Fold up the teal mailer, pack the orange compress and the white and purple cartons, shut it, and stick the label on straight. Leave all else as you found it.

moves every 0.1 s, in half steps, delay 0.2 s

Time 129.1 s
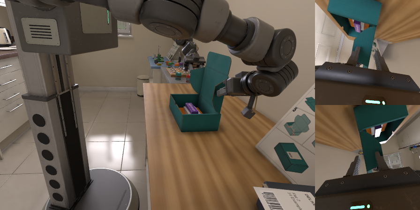C522 R565549403486550586401497486044e508488337 L555549468510550414599503514044e504484566

R493500541500500500494 L504500459500498500493
R492500536 L501498462
R489500533500500500487 L498498464499500498484
R494498527 L499498472
R497500521500500500490 L502500477500500500487e517498483
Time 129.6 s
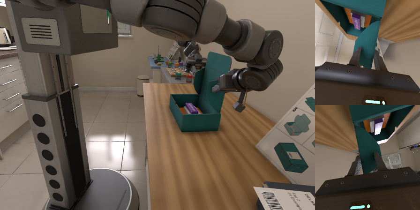C522 R563549412486550586401497486032e508489339 L556549459511550414599503514031e508486561

R502500517500500500487 L505500482
R503502516500500500490 L505500485500500500492
R502502511 L505500490
R500502506500500500521 L500500494500500500522
R496500501 L495500497
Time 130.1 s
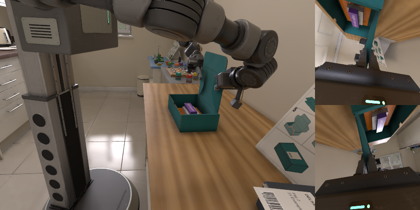C522 R563548417487550585401497486009e509489342 L557548454511550414599503514008e512486558

R492500494500500500537 L491500505500500500532
R493500477 L488500523
R497500460500500500523 L488500537500500500505
R506500437 L489500560
R508500418500500500486 L492496576500500500491
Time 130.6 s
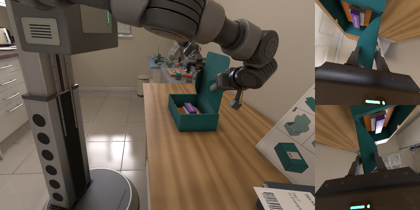C522 R562549413486550585401497486047e508489338 L555548458511550414599502514047e509485561

R497500399 L497464564
R481500381500502497483 L504428541501500502480
R473508375497506479500 L506412519507500502500
R473518375494510457500 L505412503514502501486e500448506
R476524378493514443500e398506358 L508416485530502503500e524434479
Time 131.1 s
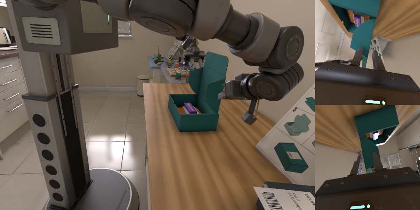C522 R560549385492552585401504488029e501486321 L555536472511551415599503515027e500478570

R480526377492516436500 L512420474545502506492e554416450
R481524378492516433500 L514422467554502504500
R480524380492516433497 L512428463554502504494
R479522378492518433500 L513442451545500503500
R477520377493518432500 L514458440534500502500
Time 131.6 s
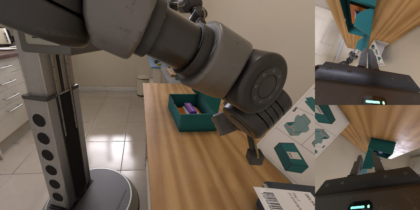C522 R555556353534550580418558498029e472491289 L558515466508580440599501514000e512456557

R477520377492518433500 L515482429520500501500
R479518378492518433500 L517500422e541478419
R479518378493518432500 L517510419e535492427
R476516388492516436500 L515512426e528496435
R481512429496510459500 L509508452e518502460
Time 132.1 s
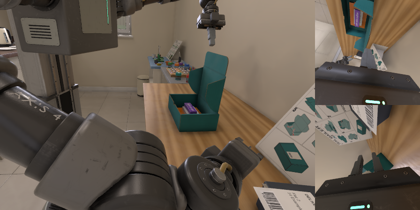C522 R549560323567526569462592502026e450501281 L562510449507588454599500514000e523446537

R493504477500504484500
hold
hold
hold
hold
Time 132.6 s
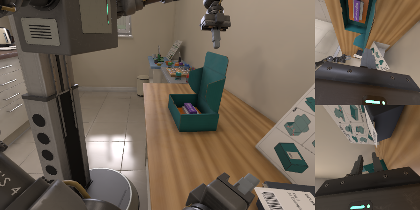C522 R547562310576510564486599501026e444512283 L563512441507588454599500514000e527446528

L499496496
hold
hold
hold
hold
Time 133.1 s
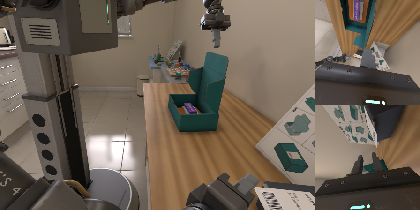C522 R547562310576510564486599501026e444512283 L563511441507588453599500514000e527446528

L495516497500502500500
L489530496500504500500
L492528499
L496518501
L494508500
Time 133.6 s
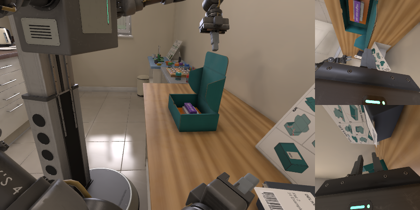C522 R547562310576510564486599501026e444512283 L562516441506588453599500512000e528448528

L487510501
L483510499
L483512499
L479514500
L475516498
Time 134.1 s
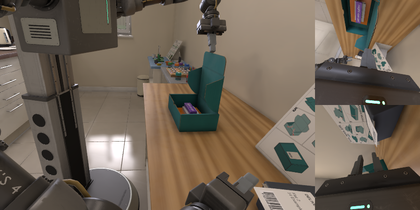C522 R546562310576510564486599501026e444512283 L559516440506588453599500512000e528449529

L469522498
L469528498
L469536498
L472546498e504514499
L477554498
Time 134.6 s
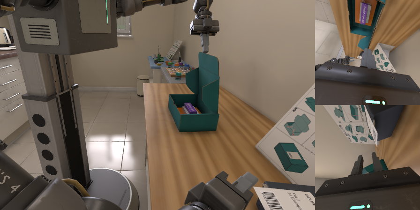C522 R546562310576510564486599501026e444512283 L551517439507588452599499512000e527449531

L482554500
L484544500
L486540499
L490536501
L496532501
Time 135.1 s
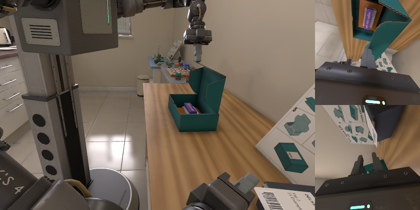C522 R547562310576510564486599501026e444512283 L545527439506588453599500512000e528454531

L501532502
L503532503
L505530503
L505528503
L505520503
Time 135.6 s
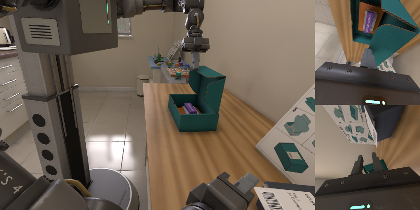C522 R547562310576510564486599501026e444512283 L544535438506588453599500512000e530459530

L503506503
L498478501
L496452501e493460501
L507430502
L521424503503500500540
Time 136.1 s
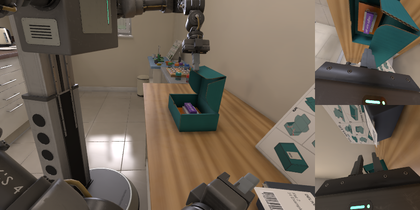C522 R547562310576510564486599501026e444512283 L545535439506588453599500512000e530461530

L549446505518500503540
L575470506534502505540
L589482505541500504540
L583484504540500503540
L551488503525500502540
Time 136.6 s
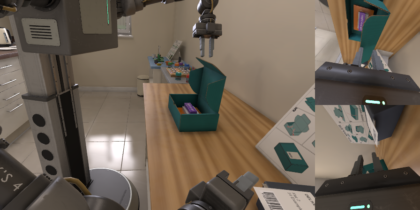C522 R547562310576510564486599501026e444512283 L556521441503595468599501512033e530447522

L518494505511500501540
L502500506502500499540
L500502506500500500526
hold
hold
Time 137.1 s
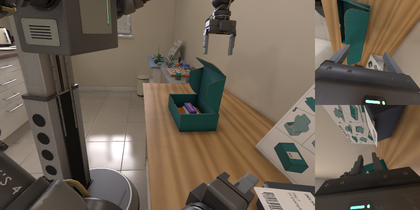C522 R547562310576510564486599501026e444512283 L565519441502598482599500512105e531440505

hold
hold
hold
hold
hold
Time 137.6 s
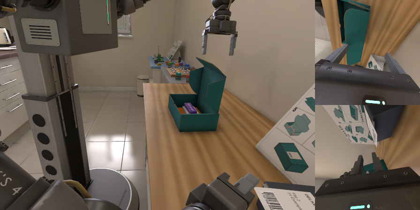C522 R547562310576510564486599501026e444512283 L565519441501598483599501512110e531440505

hold
L500518500500498500500e501504502
L497536503
L482542500
L463538498
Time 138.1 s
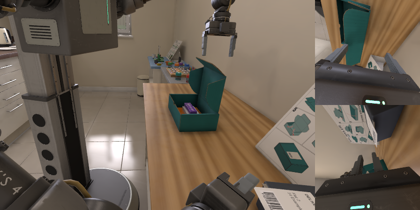C522 R547562310576510564486599501026e444512283 L565523441502598483599501513110e532442505

L449538494
L442540492498500501500
L441544493500500506500
L441550493499500508500
L444556493499500508500
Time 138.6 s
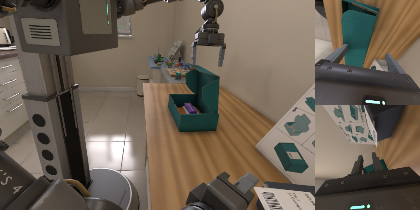C522 R547562310576510564486599501026e444512283 L552533440500598482599502513110e534449508

L448560495499500511500e509536498
L454562495499500514500
L458566494498502515500
L466568495498502515500
R500500500 L475566498498500513491
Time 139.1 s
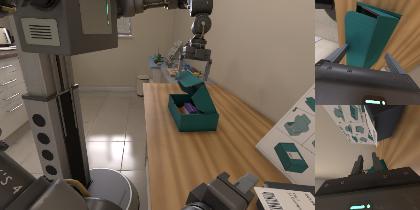C522 R547562310576510564486599501026e444512283 L540547438490598481598512513110e536457508

L487550501500500497500
L500530500503500482479
L506520500503500479500
L506516500503500482484
L507514502502500487500
